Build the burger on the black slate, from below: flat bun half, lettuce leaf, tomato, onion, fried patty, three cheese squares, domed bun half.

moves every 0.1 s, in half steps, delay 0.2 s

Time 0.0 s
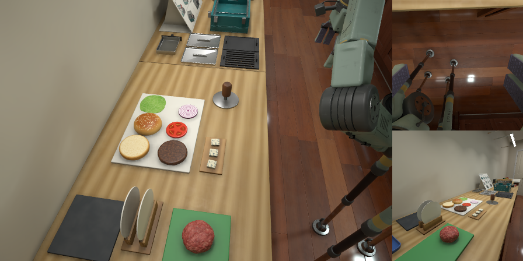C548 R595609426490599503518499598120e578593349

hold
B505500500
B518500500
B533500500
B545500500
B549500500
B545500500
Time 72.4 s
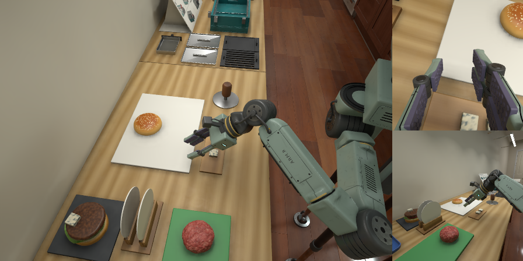C548 R498660375429570509498485599040e594648303

R540508515501514496500
R521504509
hold
hold
hold
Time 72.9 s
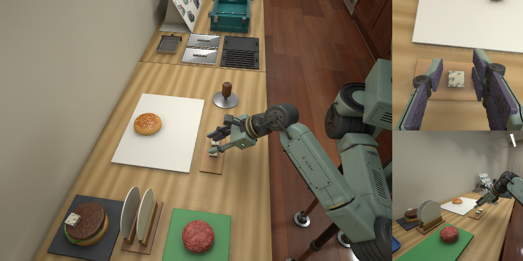C548 R512662381434572521514484598040e603654302

R498520500500502500500
R498540500
R500546500
R500540500
R500528500
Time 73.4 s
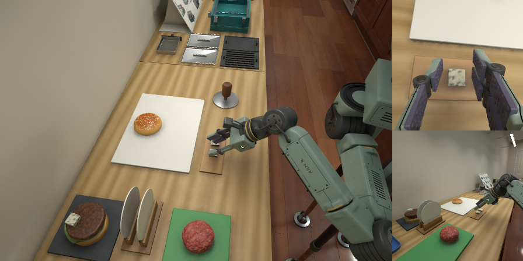C548 R512667381434572522515484598040e604657302

R500514500500500500493
R502504502
R500500504500500500490
hold
R500498502
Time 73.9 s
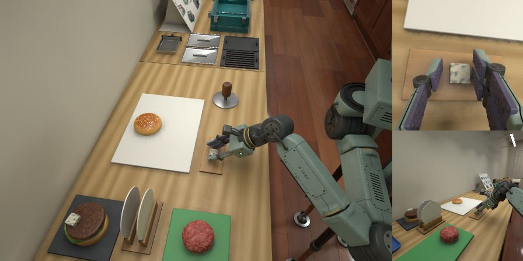C548 R512673381434572522515483598040e606662302

hold
R500500500500500500496
hold
R500500500
hold
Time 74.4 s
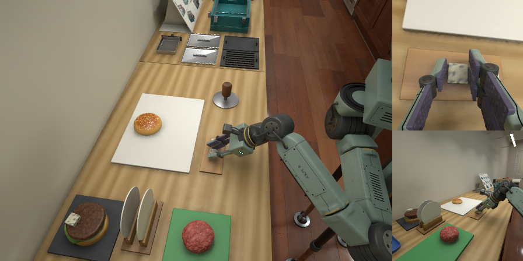C548 R512673382434572522515483598027e605661302

R500496500
R500488500
R496474499
R493460495
R491460493
R489468493
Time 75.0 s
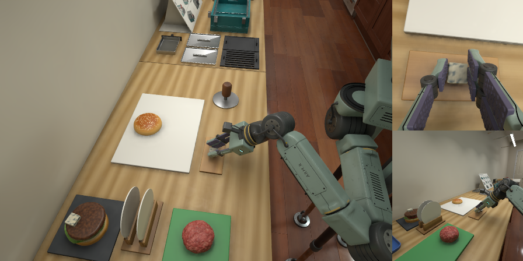C548 R512671382434572522515483598027e604659302

R489482495
hold
hold
hold
R490498497500496500500
